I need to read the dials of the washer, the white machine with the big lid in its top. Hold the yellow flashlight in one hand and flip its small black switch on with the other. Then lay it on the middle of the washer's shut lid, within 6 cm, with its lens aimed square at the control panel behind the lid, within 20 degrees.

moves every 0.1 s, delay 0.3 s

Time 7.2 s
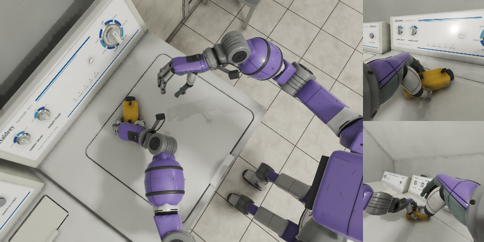C579 R495684309454571447412457517030t515524624i521569625m504570625r488570622e599704325 L456730296486584552599512507047t516485624i521424625m504423624r487425622e502682199

Rt548553469i505559479m500561492r496553492 Lt501468492
Rt522561456i505550473m500563479r495564478
Rt495550461i503527480r497546479
Rt486530476i501511490r499521486
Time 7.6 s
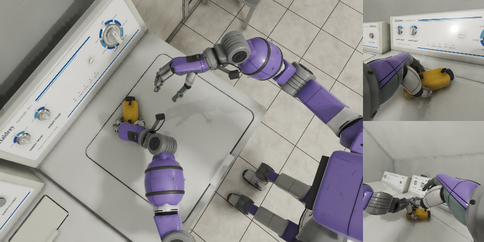C579 R495684309454571447412457517040t552544619i523603623m504596630r487584624e599704325 L456730296486584552599512507046t516485624i521424625m504424625r487425622e502682199

Rt493510492i499499501m500504497
Rt497494505i493477519m500483510r501491506
Rt494479513i490444529m500430514r502456518
Rt483465513i493419522m502402481r505413499
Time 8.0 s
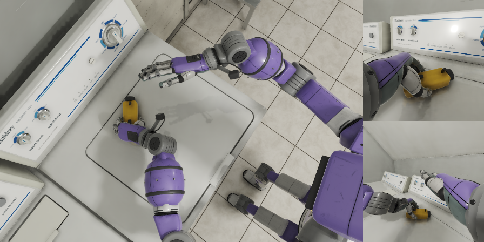C579 R495684309454571447412456517028t561600576i527641600m504646609r483639603e599704325 L456730296486584552599512507046t516485624i521424625m504424625r487425622e502682199

Rt471456503i497431508m502421459r506413462
Rt471462494i500461498m503463453r506445451
Rt480475495r503484465
Rt491489497i500497499m500499492
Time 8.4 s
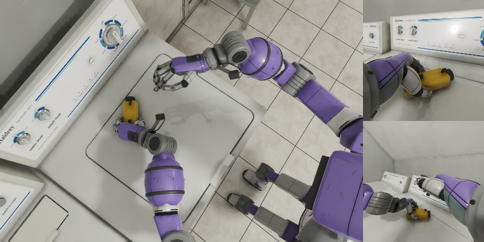C579 R495684309454571447412457517000t548578588i517577629m504561611r486573616e599704325 L456730296486584552599512507046t516485624i521424625m504424625r487425622e502682199

Rt497497498i500497499m500500498r500499494
R496502500500499500500t497497497i500496499m500500499r500500495 L500498500
R489506498502497500500i500496499 L500493500t500468492
R482511496504495500500 L502483499500499500500
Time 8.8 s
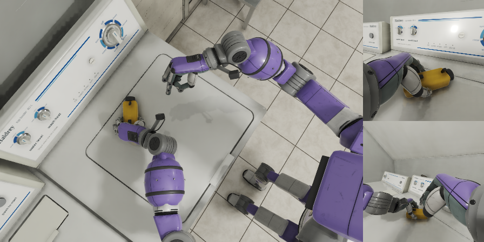C579 R495684309454571447412456517000t524547583i517552626m506544575r490540571e599704325 L456730296486584552599512507046t516485624i521424625m504424625r487425622e502682199

R478516495505493500500 L507472497500498500500
R478521495505492500500 L518466493500496500500
R480525496506492500500 L530468488500495501500e497483489
R485525497506493499500 L536476485500495500500e497486489
